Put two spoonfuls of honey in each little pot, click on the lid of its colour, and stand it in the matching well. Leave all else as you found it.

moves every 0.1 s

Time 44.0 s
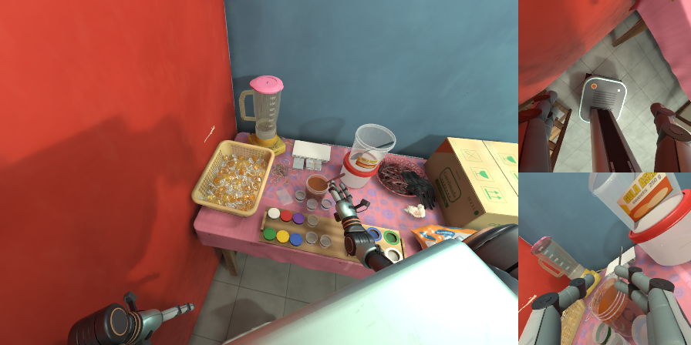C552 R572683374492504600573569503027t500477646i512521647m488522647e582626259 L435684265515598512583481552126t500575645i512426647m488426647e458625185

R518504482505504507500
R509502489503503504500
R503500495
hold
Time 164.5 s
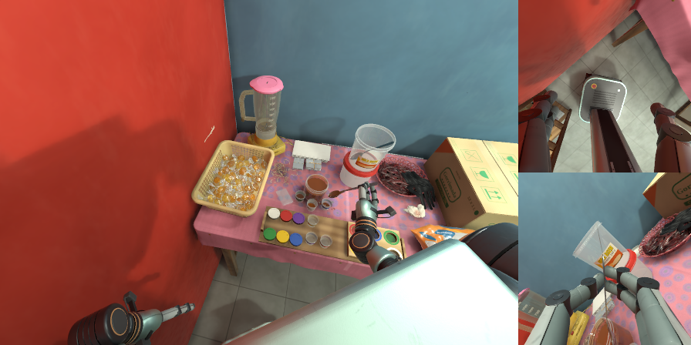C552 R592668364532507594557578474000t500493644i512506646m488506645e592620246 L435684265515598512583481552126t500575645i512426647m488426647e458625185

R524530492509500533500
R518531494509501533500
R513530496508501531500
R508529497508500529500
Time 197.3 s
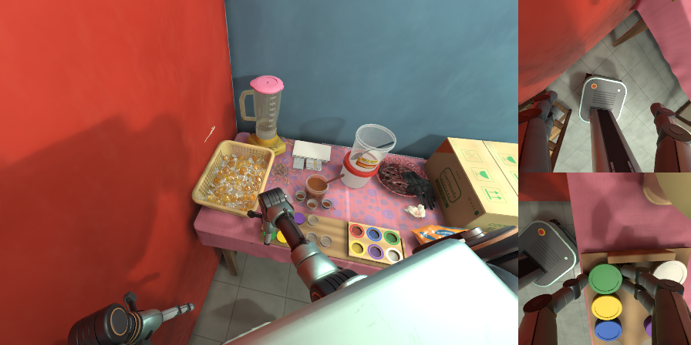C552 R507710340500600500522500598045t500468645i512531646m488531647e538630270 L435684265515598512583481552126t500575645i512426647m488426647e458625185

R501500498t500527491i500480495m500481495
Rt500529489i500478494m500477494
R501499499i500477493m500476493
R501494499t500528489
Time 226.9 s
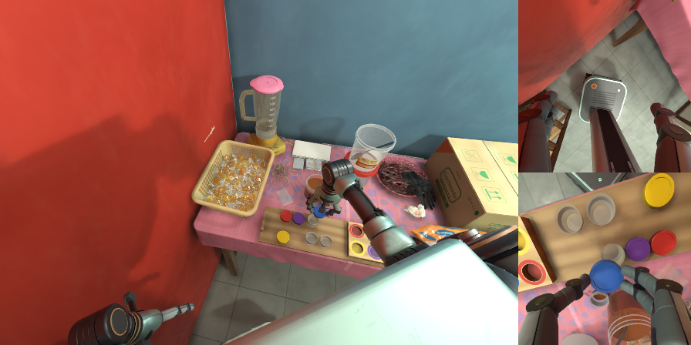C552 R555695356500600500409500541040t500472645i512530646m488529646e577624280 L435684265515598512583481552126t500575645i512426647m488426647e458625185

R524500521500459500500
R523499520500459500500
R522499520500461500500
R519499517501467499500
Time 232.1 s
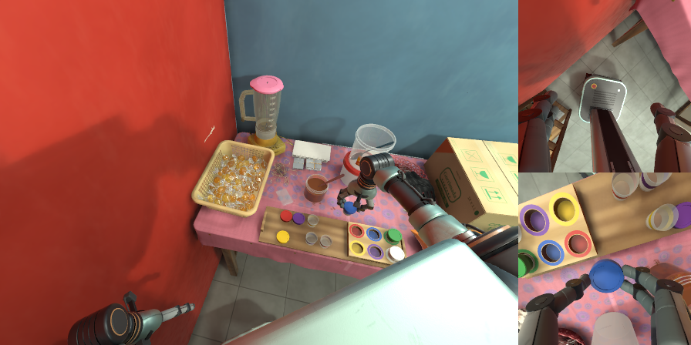C552 R584690357500600500414500551040t500473644i512531647m488529646e597612282 L435684265515598512583481552126t500575645i512426647m488426647e458625185

R521499481500538500500
R521499481500538500500
R520499480500538501500
R520499480500538501500
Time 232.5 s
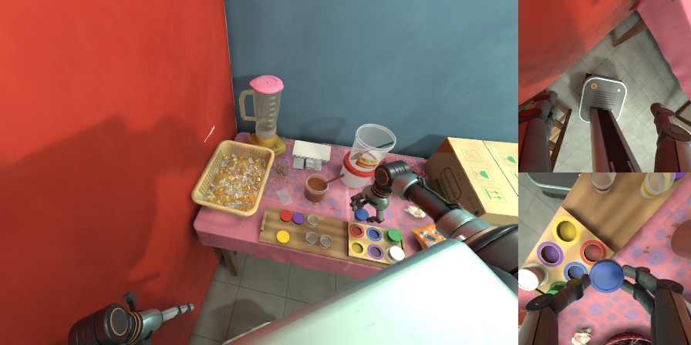C552 R593690349500600500455500589040t500473644i512531647m488529646e607605276 L435684265515598512583481552126t500575645i512426647m488426647e458625185

R521499480500538500500
R520499481500537500500
R520499482500536500500
R518502483500531500500
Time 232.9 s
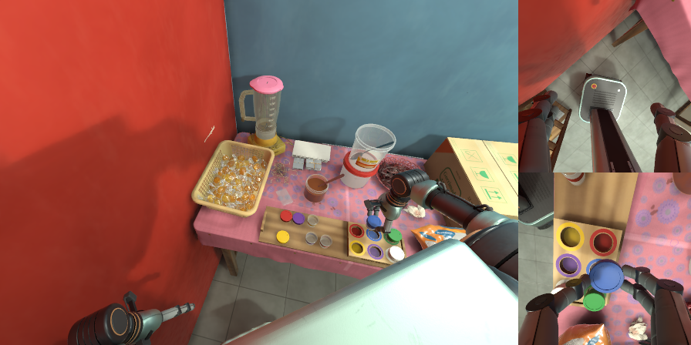C552 R602690342500600500505500600040t500473644i512531647m488529646e615596273 L435684265515598512583481552126t500575645i512426647m488426647e458625185

R514506486500523500500
R510511489500514500500
R506513493
R502509496
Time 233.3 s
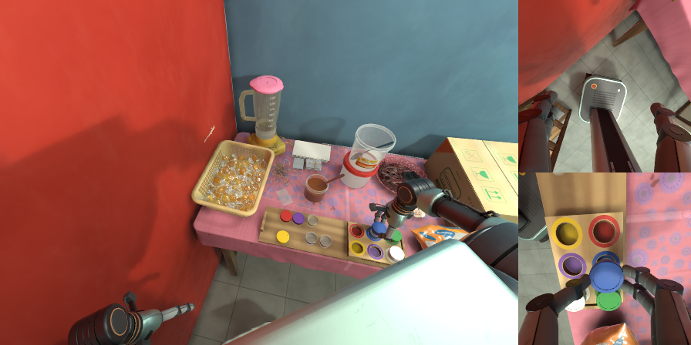C552 R605695338500600500522500597040t500473644i512531647m488529646e616595271 L434684265515598512583481552126t500575645i512426647m488426647e458625185

hold
hold
hold
hold
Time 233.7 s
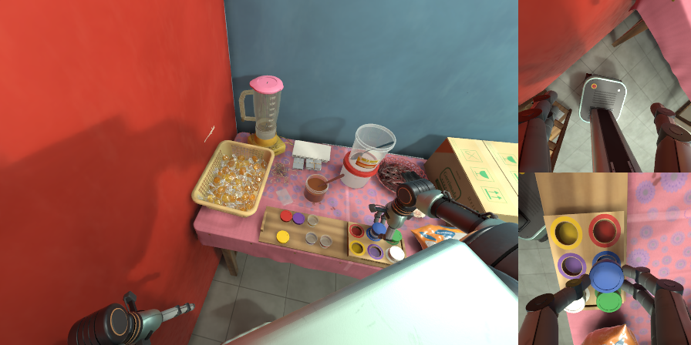C552 R606695338500600500522500598040t500473644i512531647m488529646e616596270 L434684265515598512583481552126t500575645i512426647m488426647e458625185

hold
hold
hold
hold
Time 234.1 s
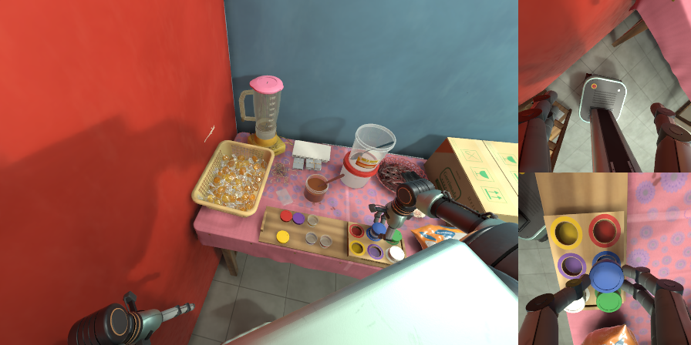C552 R606695338500600500522500598040t500473644i512531647m488529646e616596270 L434684265515598512583481552126t500575645i512426647m488426647e458625185

hold
R500503500
R501506500
R501508499
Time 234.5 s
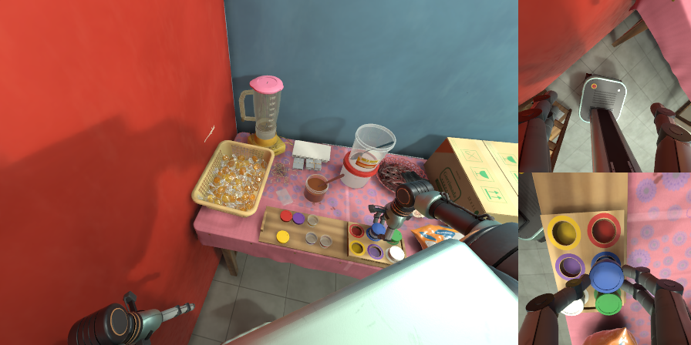C552 R606697338500600500522500598040t500473644i512531647m488529646e615597270 L434684265515598512583481552126t500575645i512426647m488426647e458625185

R500507499
R499507499
R499507499
R500506499
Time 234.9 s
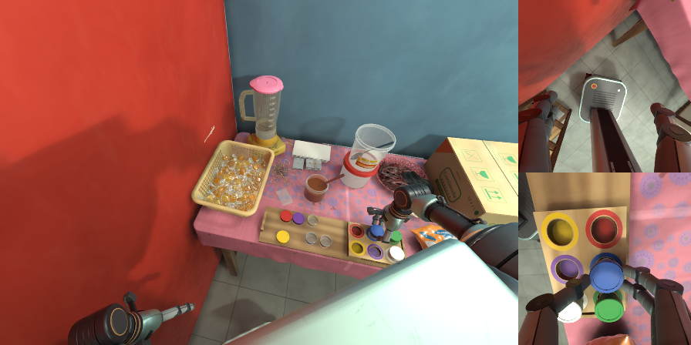C552 R606701338500600500522500598040t500473644i512531647m488529646e612601270 L435684265515598512583481552126t500575645i512426647m488426647e458625185

R499505499t500521493i500481496m500483496
R500503499t500507498i500493499m500494499
Rt500499500i500501500m500501500
Rt500498500i500502500m500502500
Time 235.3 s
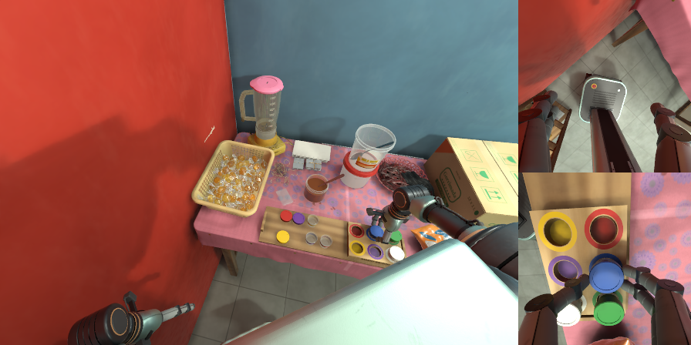C552 R606702338500600500522500598043t500471645i512533647m488530647e611602270 L435684265515598512583481552126t500575645i512426647m488426647e458625185

Rt500498500i500503500m500503500
Rt500497500i500503500m500503500
R499500499t500497500i500503500m500503500
Rt500497500i500501500m500502500
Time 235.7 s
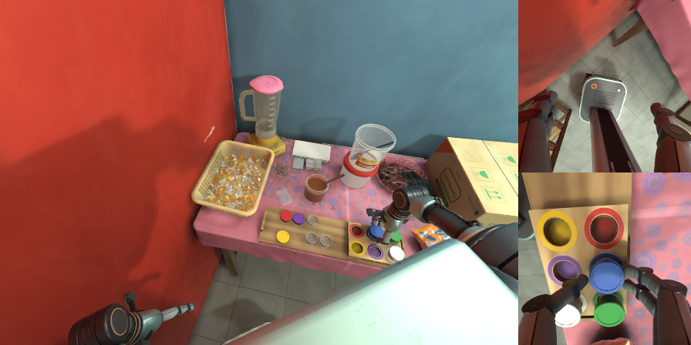C552 R606703338500600500522500598050t500468645i512536647m488534647e611603270 L435684265515598512583481552126t500575645i512426647m488426647e458625185

Rt500497501i500499500
Rt500497501
hold
R500495499
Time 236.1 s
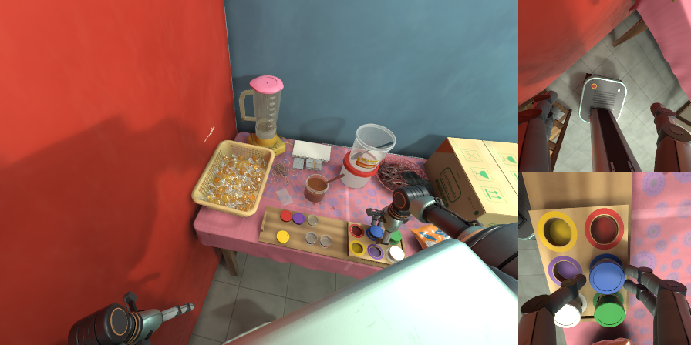C552 R606702338500600500522500598052t500465645i512535647m488534647e611603270 L435684265515598512583481552126t500575645i512426647m488426647e458625185

R499488499
R492482501
R479480505
R466483508500496500500
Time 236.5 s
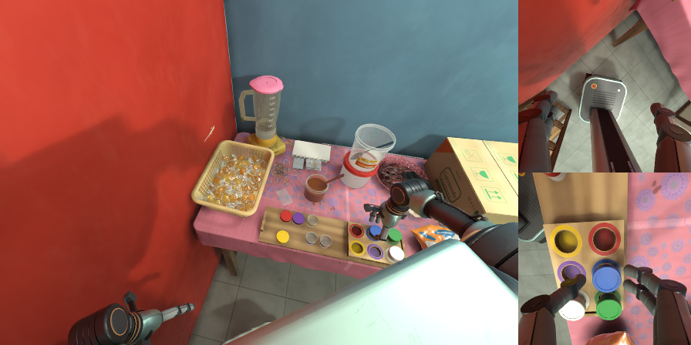C552 R600696339500600500521500598052t500465646i512535647m488534647e613599270 L434684265515598512583481552126t500575645i512426647m488426647e458625185

R458490510500490500500
R453495511500481500500
R453498511500471500500
R453499511500466500500
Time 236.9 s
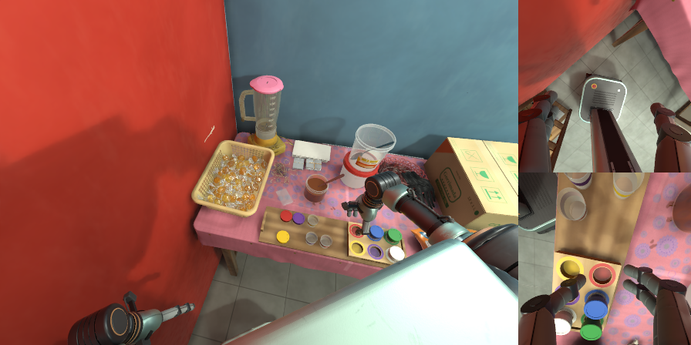C552 R581694344500600500489500599052t500465646i512535647m488534647e605609271 L435684265515598512583481552126t500575645i512426647m488426647e458625185

R452500511500463500500
R453499510500464499500
R454499510500466499500
R457499510500469500500
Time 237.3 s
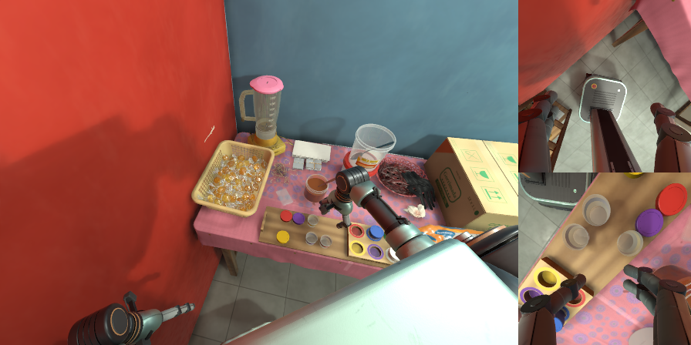C552 R562694349500600500442500581052t500465646i512535647m488534647e588621274 L435684265515598512583481552126t500575645i512426647m488426647e458625185

R464500508500476500500
R471501506500484500500
R478501504500492500500
R486501502
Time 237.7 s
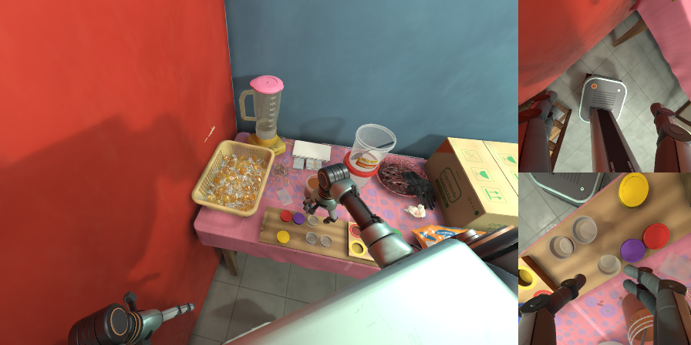C552 R551695352500600500426501568052t500465646i512535647m488534647e575626277 L435684265515598512583481552126t500575645i512426647m488426647e458625185

R494500500
R499499499
hold
hold
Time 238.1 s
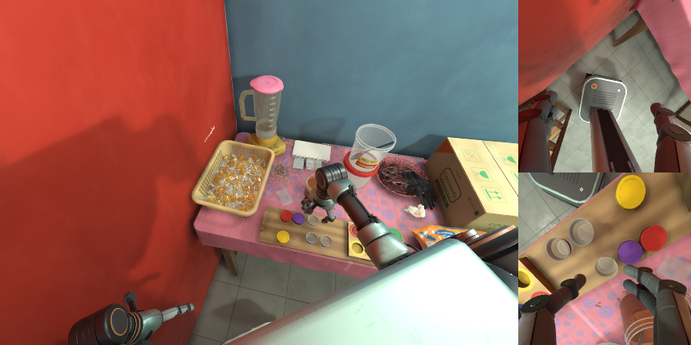C552 R550695352500600500427501568052t500465646i512535647m488534647e574626277 L435684265515598512583481552126t500575645i512426647m488426647e458625185

R500504499
R499510499
R499517498
R500520499501500500500
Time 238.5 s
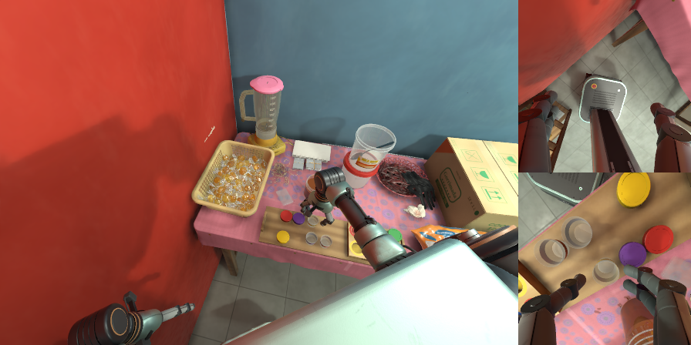C552 R550701351500600499427501568052t500465646i512535647m488534647e572626277 L435684265515598512583481552126t500575645i512426647m488426647e458625185

R500517499
R500512499t500504500i500496500m500496500
R500506499t500505500i500495500m500495500
R500502499t500505500i500495500m500495500
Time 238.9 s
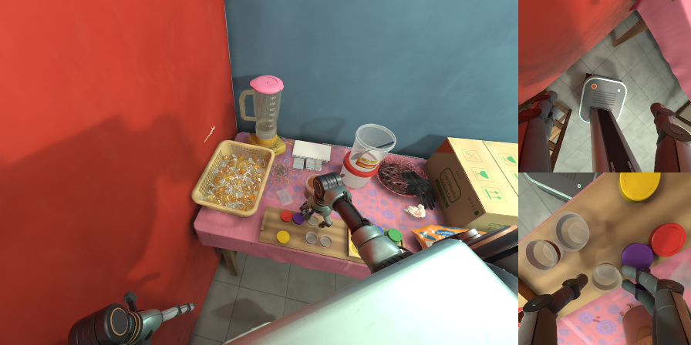C552 R550705352500600500427500568046t500468646i512531647m488531647e570627277 L435684265515598512583481552126t500575645i512426647m488426647e458625185

R500500499t500505500i500494500m500495500
Rt500503499i500497499m500498499
Rt500511497i500492498m500492498
Rt500503500i500498500m500498500
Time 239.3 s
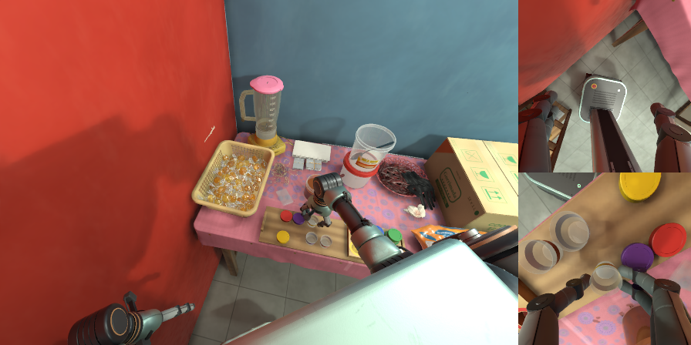C552 R550706352500600500427500568034t500475644i512526646m488526646e570627277 L435684265515598512583481552126t500575645i512426647m488426647e458625185

R500498499t500507499i500494499m500495500
R500491498t500510498i500491498m500492499
R500482499t500508497i500493498m500494498
R501469500500498500500t500506498i500494499m500495499
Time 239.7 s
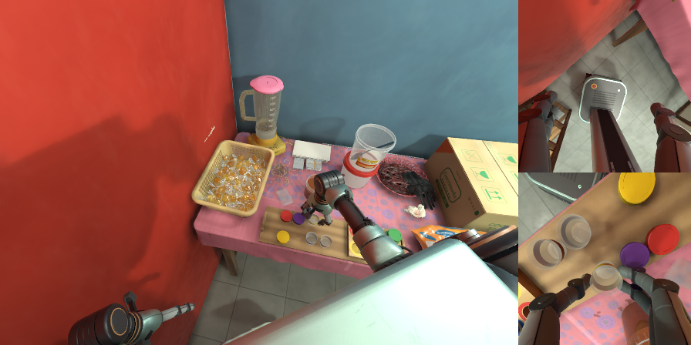C552 R550701352501600500427500568033t500475645i512526646m488525646e571627277 L435684265515598512583481552126t500575645i512426647m488426647e458625185

R503461502500495500500t500504499i500495499m500496499
R509471508500483500500t500503500i500496500m500498500
R516490514499471501500t500502500i500497500
R521499520500463500500i500498500m500499500
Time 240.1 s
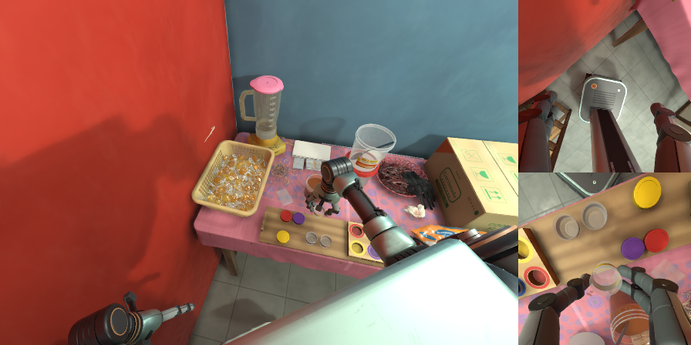C552 R555692356500600500410500543034t500474645i512526647m488525646e577624280 L435684265515598512583481552126t500575645i512426647m488426647e458625185

R522501522500461500500t500502500
R522501521500459500500t500501500m500499500
R522501521500460500500i500499500
R520500519500462500500m500499500
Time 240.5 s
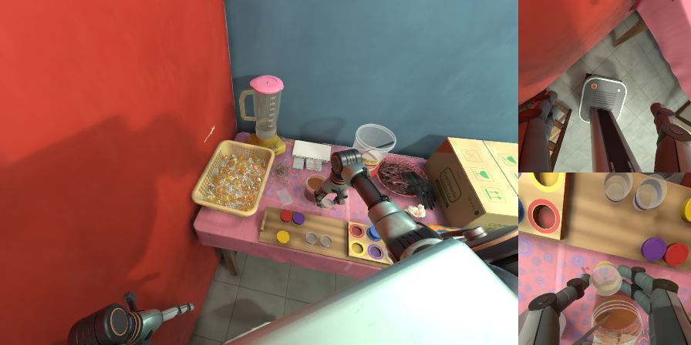C552 R563693364500600499400500494035t500473646i512526647m488526646e578620288 L435684265515598512583481552126t500575645i512426647m488426647e458625185

R518501517501467500500m500499500
R510512512501478500500m500499500
R504522509501488500500t500501500m500500499
R499527506m500500499
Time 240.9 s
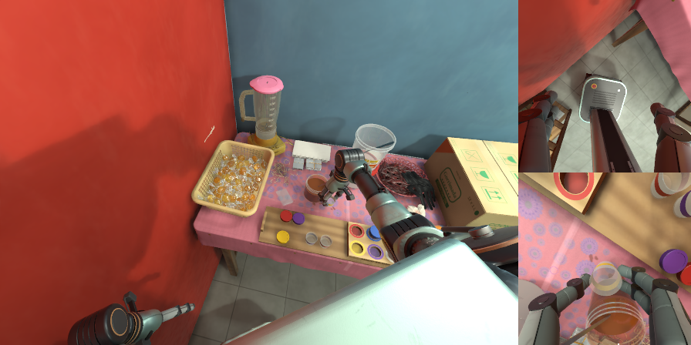C552 R568699371499600500409499459036t500473646i512526647m488526646e576618294 L435684265515598512583481552126t500575645i512426647m488426647e458625185

R497526505500499499500m500500501
R497520502m500500501
R498513500
R500506499
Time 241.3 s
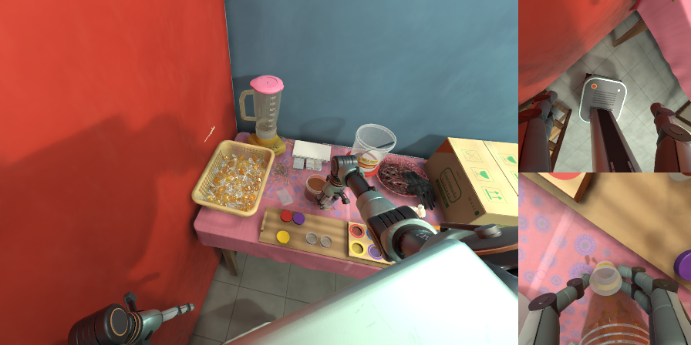C552 R567707372500600499409500459036t500473646i512526647m488526647e570617299 L435684264515598512583481552126t500575645i512426647m488426647e458625184

hold
hold
hold
hold
